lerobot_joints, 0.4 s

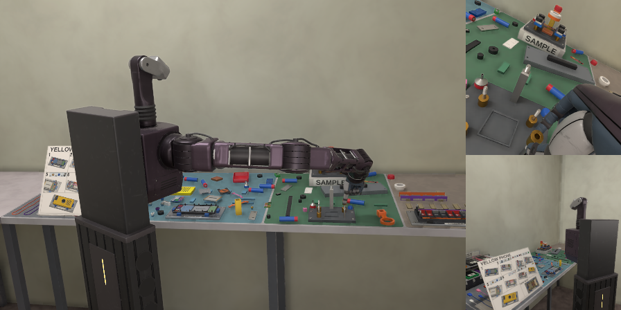R joints 89 66 -106 56 136 -54 -42, 536 -427 78, -9 23 -97, 94 34 -1, 5, tips 13 26 104, 13 50 106, 6 37 55, -8 35 49, -18 34 45. Torso joints 610. Base. Camera -849 -1157 669, 72 64 -26, 65 -75 -5
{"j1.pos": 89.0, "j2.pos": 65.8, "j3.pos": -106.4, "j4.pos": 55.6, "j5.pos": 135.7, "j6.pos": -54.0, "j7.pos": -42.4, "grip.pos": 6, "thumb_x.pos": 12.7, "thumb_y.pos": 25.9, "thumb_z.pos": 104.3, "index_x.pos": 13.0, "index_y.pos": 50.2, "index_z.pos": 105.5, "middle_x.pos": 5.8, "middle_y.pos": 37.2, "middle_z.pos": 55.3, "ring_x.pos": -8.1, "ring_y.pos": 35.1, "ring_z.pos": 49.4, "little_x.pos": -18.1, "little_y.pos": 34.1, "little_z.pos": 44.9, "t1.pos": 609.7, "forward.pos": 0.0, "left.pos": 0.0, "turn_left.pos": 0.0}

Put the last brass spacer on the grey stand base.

{"j1.pos": 86.0, "j2.pos": 65.3, "j3.pos": -104.1, "j4.pos": 52.8, "j5.pos": 140.0, "j6.pos": -54.8, "j7.pos": -46.1, "grip.pos": 0, "thumb_x.pos": 13.7, "thumb_y.pos": 34.6, "thumb_z.pos": 102.1, "index_x.pos": 14.1, "index_y.pos": 41.3, "index_z.pos": 103.4, "middle_x.pos": 5.8, "middle_y.pos": 37.3, "middle_z.pos": 56.8, "ring_x.pos": -8.1, "ring_y.pos": 34.5, "ring_z.pos": 50.3, "little_x.pos": -18.0, "little_y.pos": 34.0, "little_z.pos": 46.1, "t1.pos": 609.7, "forward.pos": 0.0, "left.pos": 0.1, "turn_left.pos": 0.0}
